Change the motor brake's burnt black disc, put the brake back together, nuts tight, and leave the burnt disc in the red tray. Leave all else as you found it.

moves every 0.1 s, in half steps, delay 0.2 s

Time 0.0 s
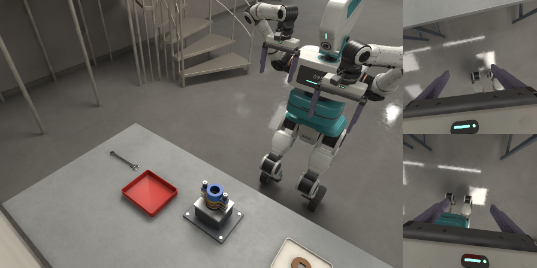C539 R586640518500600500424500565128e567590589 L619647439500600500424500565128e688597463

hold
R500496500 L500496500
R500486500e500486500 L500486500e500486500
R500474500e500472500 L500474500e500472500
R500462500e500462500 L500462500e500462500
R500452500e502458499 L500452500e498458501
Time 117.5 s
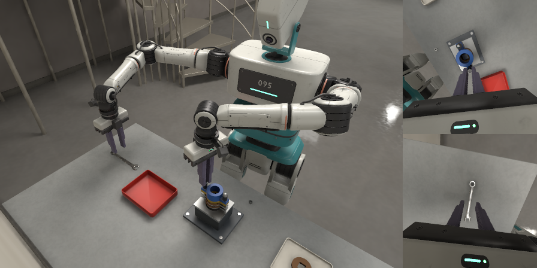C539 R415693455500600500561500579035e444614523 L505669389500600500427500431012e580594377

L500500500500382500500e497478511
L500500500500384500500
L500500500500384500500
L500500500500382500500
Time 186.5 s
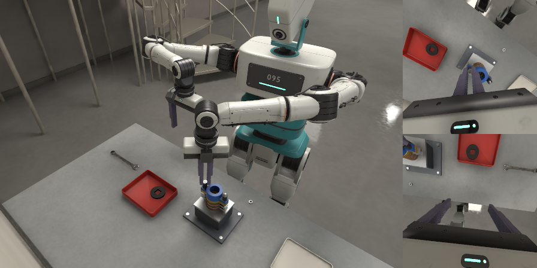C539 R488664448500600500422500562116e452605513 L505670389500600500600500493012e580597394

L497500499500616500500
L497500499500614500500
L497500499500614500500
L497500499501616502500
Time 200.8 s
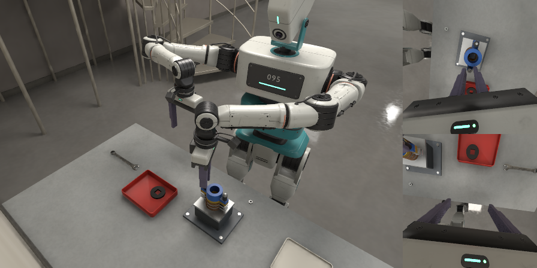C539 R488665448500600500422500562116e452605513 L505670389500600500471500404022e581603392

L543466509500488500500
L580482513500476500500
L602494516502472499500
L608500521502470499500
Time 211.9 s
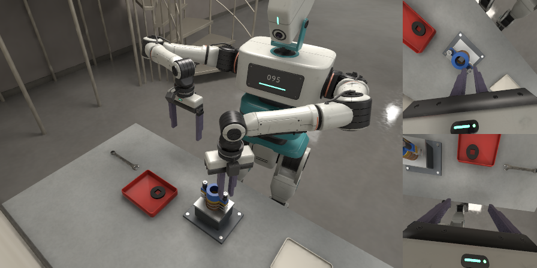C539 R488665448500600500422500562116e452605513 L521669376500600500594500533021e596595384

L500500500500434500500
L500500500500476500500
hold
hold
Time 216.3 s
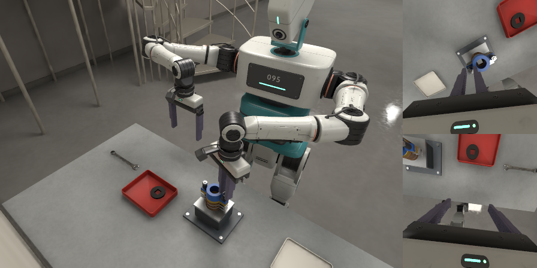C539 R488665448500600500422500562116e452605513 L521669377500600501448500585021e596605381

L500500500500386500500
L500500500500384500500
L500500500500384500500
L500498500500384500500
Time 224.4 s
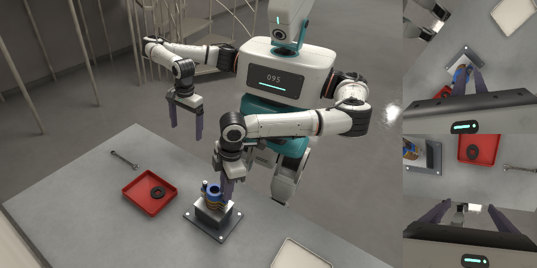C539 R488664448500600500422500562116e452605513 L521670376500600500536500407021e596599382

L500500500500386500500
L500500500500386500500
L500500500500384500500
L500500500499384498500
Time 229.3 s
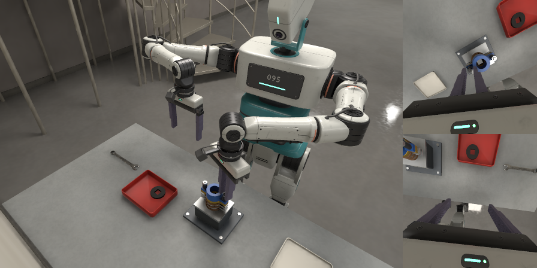C539 R488665448500600500422500562116e452605513 L521670377500600500449500586021e596606381

L500500500500384500500
L500500500500384500500
L500500500500384500500
L500500500500384500500e503488501
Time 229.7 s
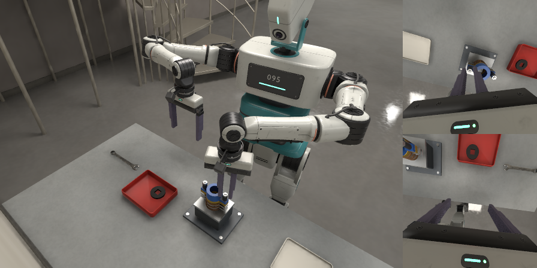C539 R488665448500600500422500562116e452605513 L521670377500600500401500513021e596605381

L500500500500384500500
L500500500500384500500
L500500500501384502500
L500498500501384502500
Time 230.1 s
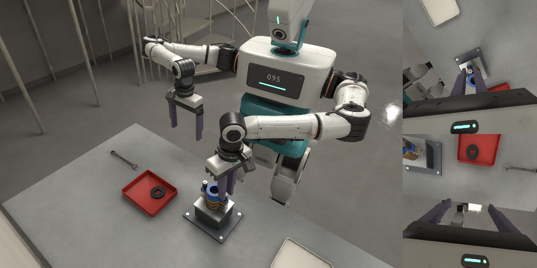C539 R488664448500600500422500562116e452605513 L521670377500600500426500432021e596603382

L500498500500384500500
L500500500500386500500
L498502501500386500500
L500500500500384500500e497484505
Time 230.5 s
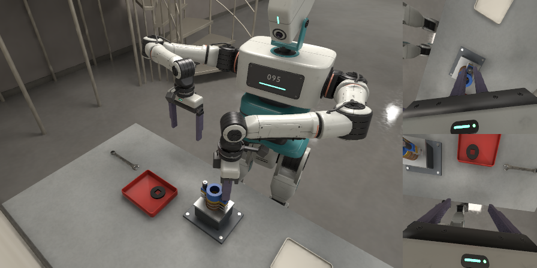C539 R488665448500600500422500562116e452605513 L521670376499600500504500400021e597601382

L500500500500384500500
L500498500500384500500
L500500500500384500500
L500500500500384500500
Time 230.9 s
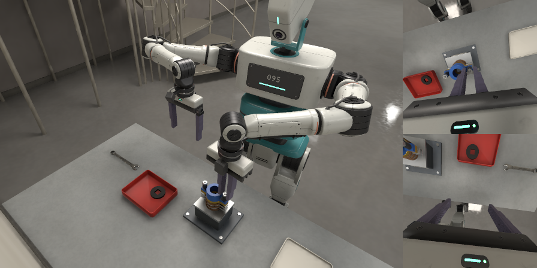C539 R488665448500600500422500562116e452605513 L521670377500600500579500439021e596599383

L500500500500384500500
L500500500500384500500
L500500500500384500500
L500500500500386500500
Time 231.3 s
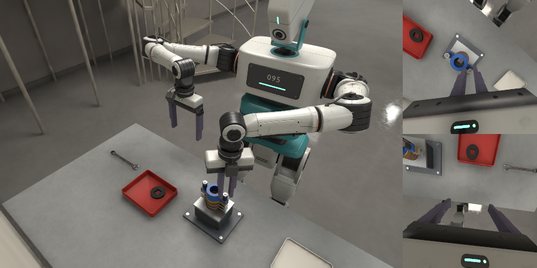C539 R488665448500600500422500562116e452605513 L521670376500600500598500522021e596597383

L500500500500394500479e496482508
L500500500500432500500
hold
L500500500502496499500
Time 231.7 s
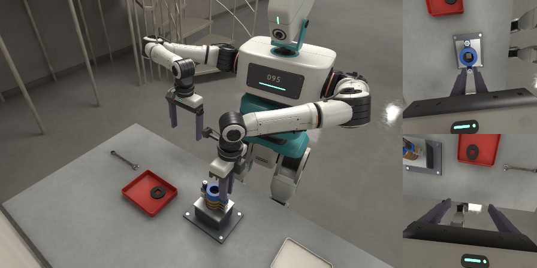C539 R488664448500600500422500562116e452605513 L521670376500600499553500585021e595594385

L500500500
hold
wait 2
L500500500500550500500
L500500500500600500500
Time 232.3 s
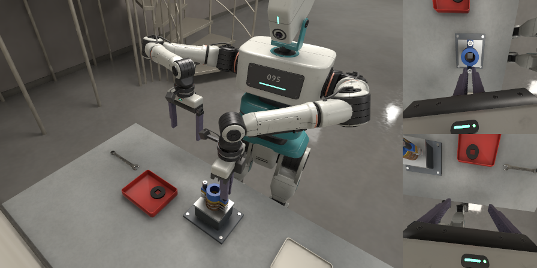C539 R488665448500600500422500562116e452605513 L521670377500600500548500588012e595593385

L500500500500616500500
L500500500500618500500
L500500500500618500500
L500500500500618500500
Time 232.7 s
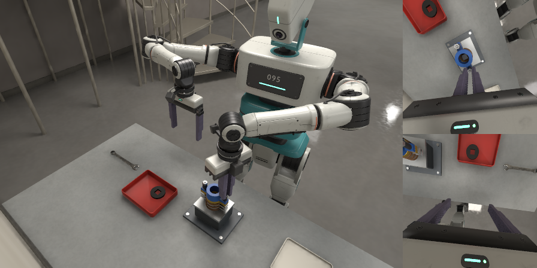C539 R488665448500600500422500562116e452605513 L521670376501600500589500546012e595595384

L500500500500618500500
L500500500501618502500
L500500500501618502500
L500500500500618500500
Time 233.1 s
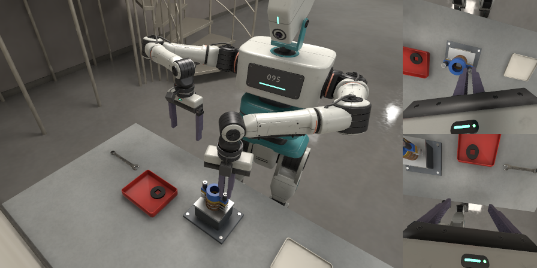C539 R488665448500600500422500562116e452605513 L521670376500600499592499460012e596598383

L500500500500618500500
L500500500500618500500
L502500499500618500500
L502500499500618500500e502500499
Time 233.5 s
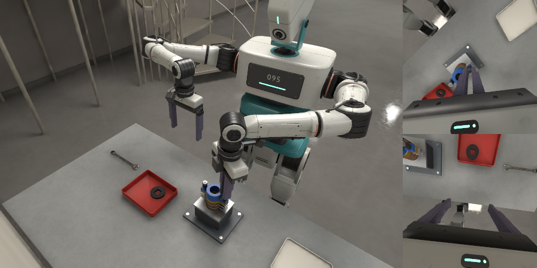C539 R488665448500600500422500562116e452605513 L521670377499600500527500404012e596601382

L502500499500620500500
L502500499500620500500
L502500499500618500500
L502500499500618500500
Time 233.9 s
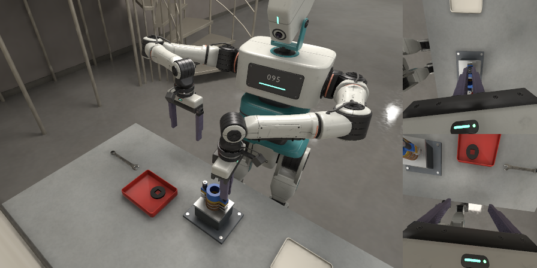C539 R488665448500600500422500562116e452605513 L521670377499600500442500418012e597602382

L502500499500618500500
L502500499498618501500
L502500499498620501500
L500500500499620498500
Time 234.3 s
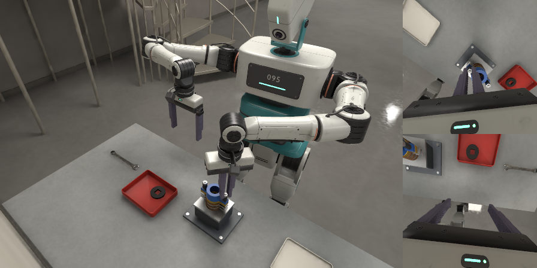C539 R488665448500600500422500562116e452605513 L521670377500600501402500482012e596604381

L500500500499618498500
L500500500500610500500
L500500500500570500500
L500500500500526500500
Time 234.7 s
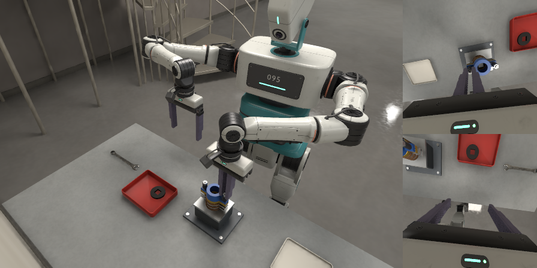C539 R488665448500600500422500562116e452605513 L521670377501600501432500573012e596606381

hold
hold
L500500500500502500510
hold
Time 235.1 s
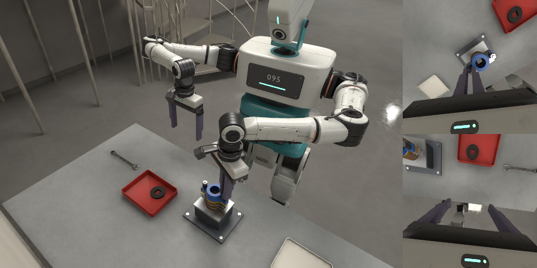C539 R488665448500600500422500562116e452605513 L521670377501600500457500590012e596606381

hold
hold
L500496500
L498476501500498500500
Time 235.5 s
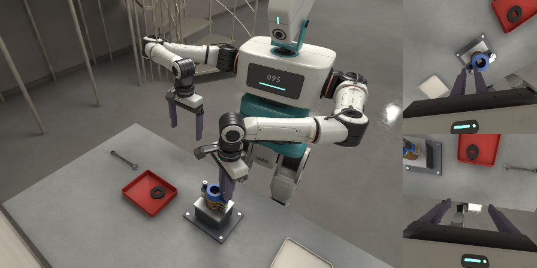C539 R488665448500600500422500562116e452605513 L521670377501600500458500591022e596606381

L495458504500490500500
L492466507500454500500
L489484510500416500500
L487496511500398500500
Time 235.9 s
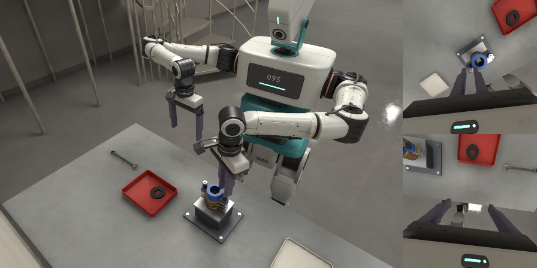C539 R488665448500600500422500562116e452605513 L520664377500600500451500587022e595604382

L483500512500394500500e487488511
L482500515500392500500
L482500515500390500500
L484502514500390500500
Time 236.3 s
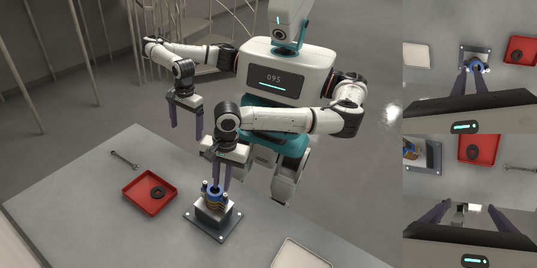C539 R488665448500600500422500562116e452605513 L517663380500600500404500530022e592602384

L483502512500392500500
L483500512500392500500
L482500515500390500500
L484502514498390501500
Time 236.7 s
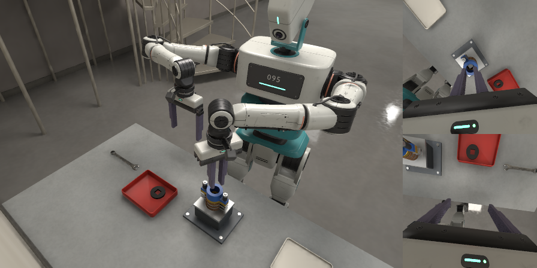C539 R488665448500600500422500562116e452605513 L514664382500600501413500450022e589600387

L484502514498392501500
L484500514501392502500
L481500513501392502500
L483502512500392500500
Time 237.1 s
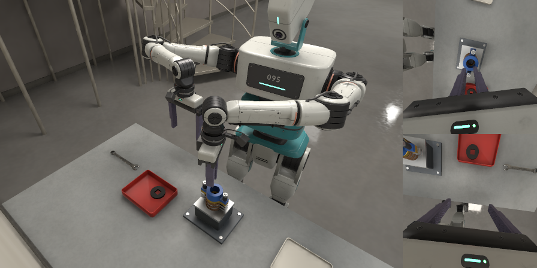C539 R488665448500600500422500562116e452605513 L510664386500600500478500403022e585599389

L487504511500398500500e485492513
L489508510500418500500e489492512
L492512507500440500500
L493524504500468500500
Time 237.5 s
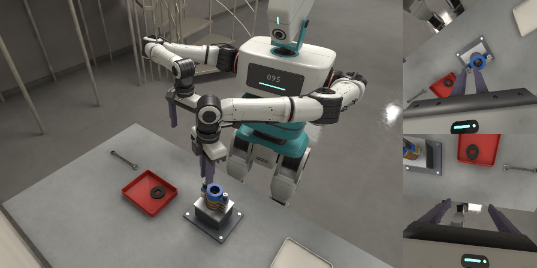C539 R488664448500600500422500562116e452605513 L506664388500600500552500415022e582598392

L496532501500490500478
L500524500
hold
hold
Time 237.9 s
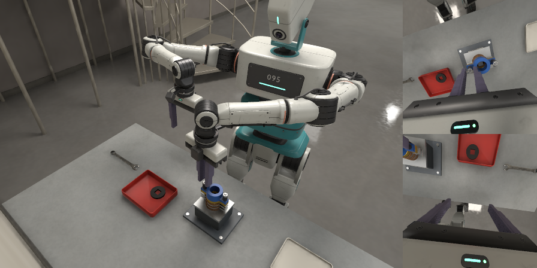C539 R488665448500600500422500562116e452605513 L505670389500600500569500427021e580599394

hold
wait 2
L500500500500546500500
L500500500500590500500
L500500500500606500500
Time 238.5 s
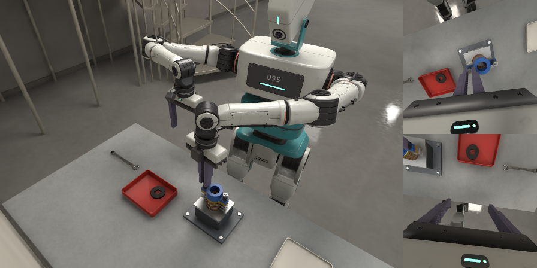C539 R488665448500600500422500562116e452605513 L505670389500600500569500427012e581600393

L500500500500606500500
L500500500500606500500
L500500500500608500500
L500500500500608500500
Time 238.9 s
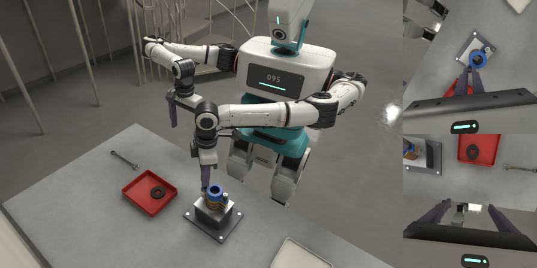C539 R488665448500600500422500562116e452605513 L505670389500600500503500400012e581602393

L500500500500608500500
L500500500500608500500
L500500500500608500500
L500500500500608500500
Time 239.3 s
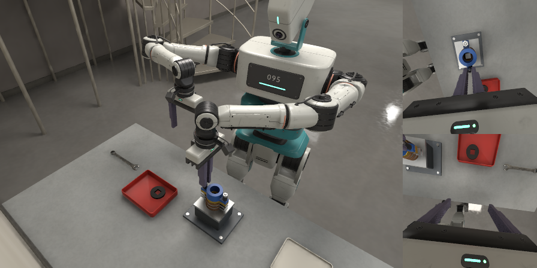C539 R488665448500600500422500562116e452605513 L505670389500600500430500428012e581603392

L500500500500600500500
L499500498500562500500
L499500498500524500500
hold
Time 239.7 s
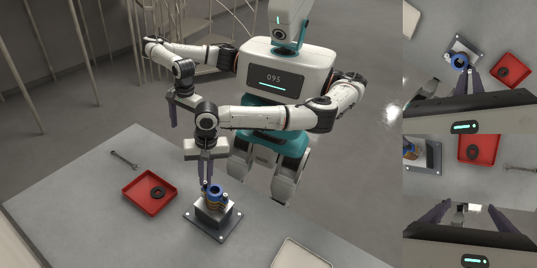C539 R488665448500600500422500562116e452605513 L505670389500600500400500498012e581605392

hold
L499500498500500500510
hold
hold
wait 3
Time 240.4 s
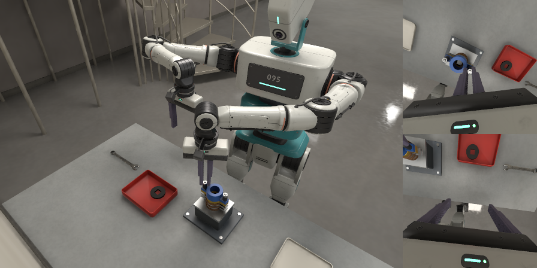C539 R488664448500600500422500562116e452605513 L505670389500600501400500509012e580605392

L500500500
hold
R496502501500502500460 L501496502
R480508503500512500460 L502476499
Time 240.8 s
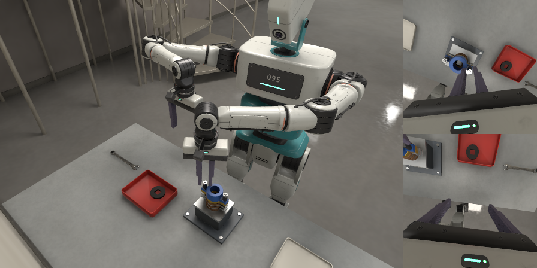C539 R488665448500600500422500562116e452605513 L505670389500600500400500509022e580605392

R457518504500526500460 L511458494
R430526506500542500500 L540466476
R414532508500552500460 L571484455
R406536508500558500470 L589494443
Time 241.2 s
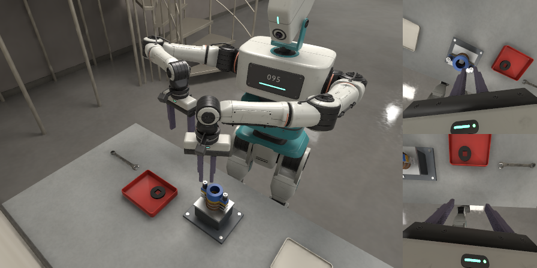C539 R481667448500600500431500573084e452606516 L507664388500600500400500509022e581602392

R402538509501560502500 L595498443e591494451
R401540512501560502500 L595500443e592494459
R401538512499560503500 L595502443e592498467
R400538510499560503500e502506512 L596502441
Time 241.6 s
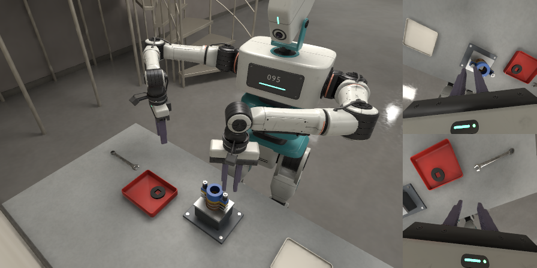C539 R461675450501600501469500595046e452611524 L527663376499600500400499509022e599600381

R400538510499560503500e500502500 L596500441
R399536508499560503500 L594500441
R402538509500560500500 L594500441
R406536508500556500500 L595500443
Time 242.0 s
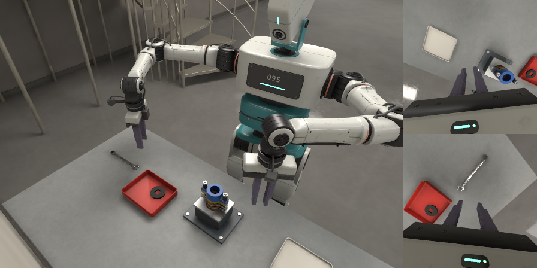C539 R439684453500600500514500599045e452612527 L547663363499600500400499509022e620600375

R413534506499552503500 L595500443
R432526504499542504500 L591500444
R453518503499530503500 L583500447
R475508500499516503500 L566500459
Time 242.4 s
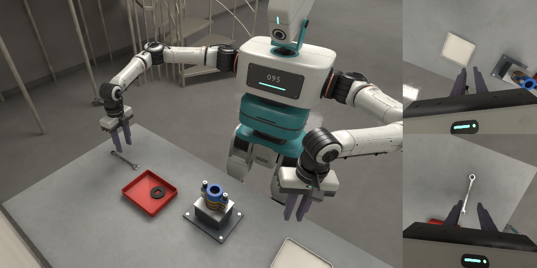C539 R419692455501600500553499585045e452615522 L568663351500600500400500509022e637602374

R491502499 L547500472
L525500485
hold
hold
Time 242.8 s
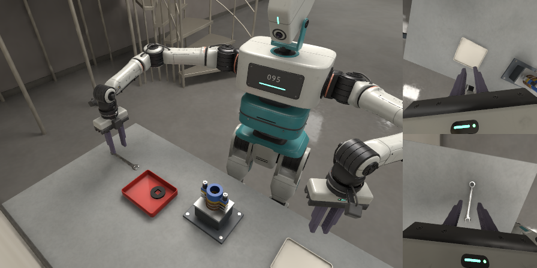C539 R414693455500600500561500579045e451616520 L581663343500600501400500509022e648604375

L500500500
hold
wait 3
R502522499500498500500
R502546499
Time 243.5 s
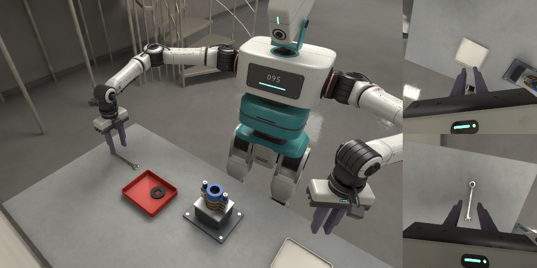C539 R414693455500600500561500579045e451616520 L581663342500600500400500509022e648604375

R500552500500498500500
R500546500
R500542500
R500536500
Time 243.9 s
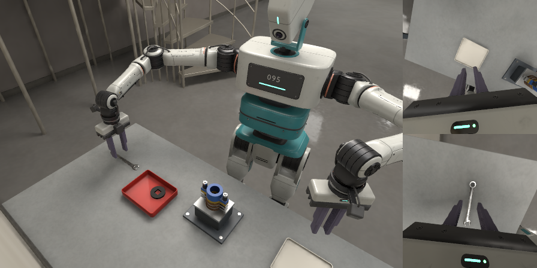C539 R415701455500600500560500580045e451618519 L581663342500600500400500509022e648604375

R500522500
hold
hold
R501500502500500500460
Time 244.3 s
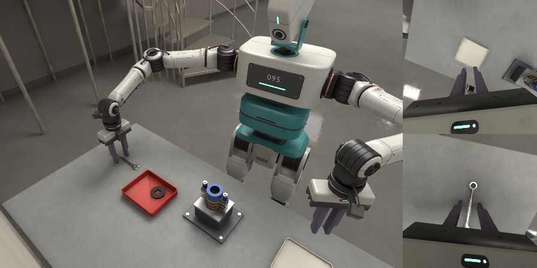C539 R415708455500600500560500580045e451620518 L581663342500600500400500509022e648604375

R500500500500500500460
R500500500500500500460
hold
R500500500500500500473
hold
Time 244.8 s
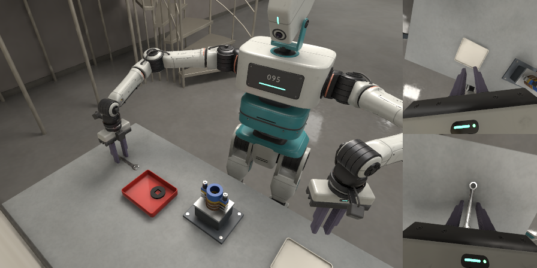C539 R415708455500600500560500580027e451620518 L581663342500600500400500509022e648604375

hold
hold
R500474500
R504446499
R513426496500502500500
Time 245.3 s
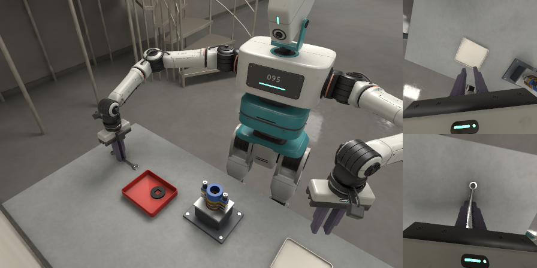C539 R415708455500600500560500580012e451620518 L581663342500600500400500509022e648604375

R530424488501508497500e501470510 Le500500500
R561436475501520497500
R593450463500530500500
R609460460500536500500
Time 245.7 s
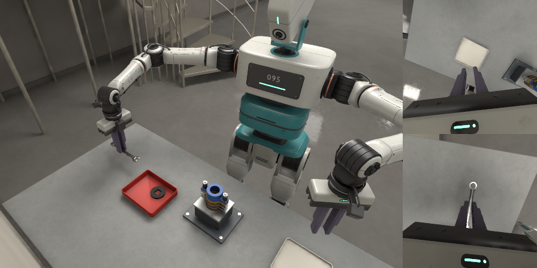C539 R419692453500600500564500577012e451616520 L581663342500600500400500509022e648604375

R613462458499536498500
R614462456501536496500
R614462456501536497500e499478460
R614462456499536498500
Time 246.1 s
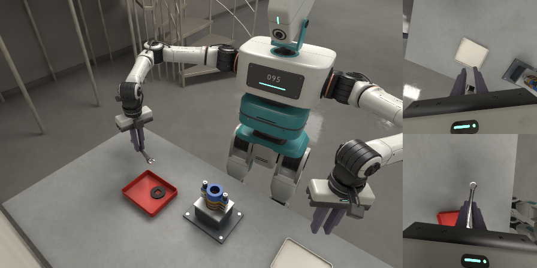C539 R443683444499600500582501558012e451613520 L581663342500600500400500509022e648604375

R612462456499536498500
R612462456499536498500
R614462456499536498500
R612462456499536498500
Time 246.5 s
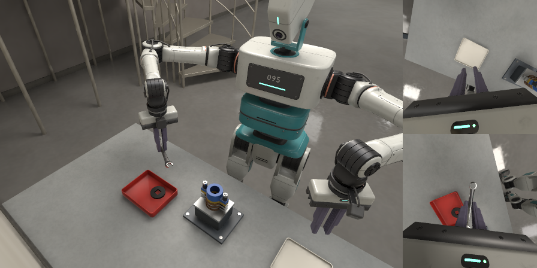C539 R467675435499600500594501534012e452608510 L581663342500600500400500509022e648604375

R612462456499536498500e522466421
R614468458499536498500
R616474455499536498500
R616486455499536498500
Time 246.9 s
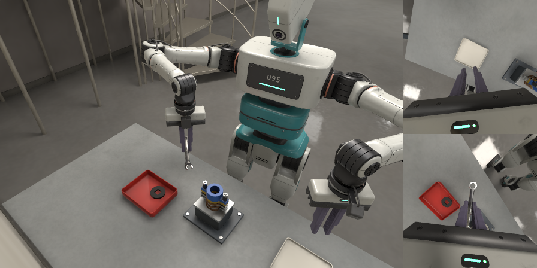C539 R492667426499600500600501508012e455603494 L581663342500600500400500509022e648604375

R616494455499536498500
R610498457497534499500
R599502461497530499500e560482427
R566512463499522498500
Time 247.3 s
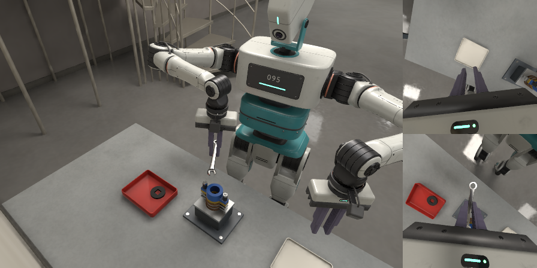C539 R517664416500600501598500481012e465597474 L581663342500600500400500509022e648604375

R528524465500514500500
R504528463
R498522463
R499510477
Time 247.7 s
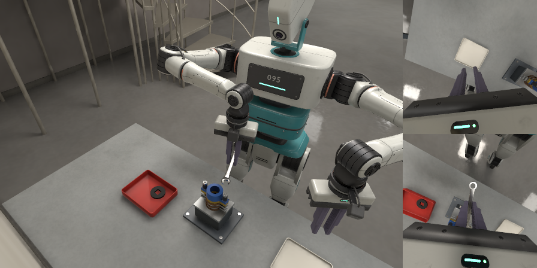C539 R529668408500600501594501467012e475596461 L581663342500600500400500509022e648604375

R497504492
R497500499 L500500500
hold
hold
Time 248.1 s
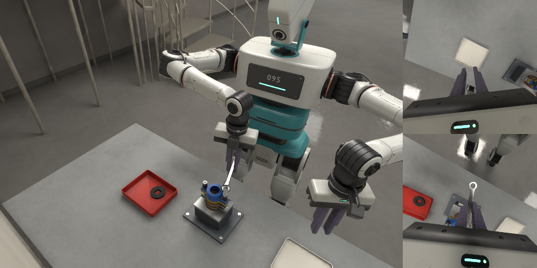C539 R529670404500600500594500467012e477598458 L581663342500600500400500509022e648604375

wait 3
R499500498
R499500492
R499500490499498498500
R499498490
R498498488
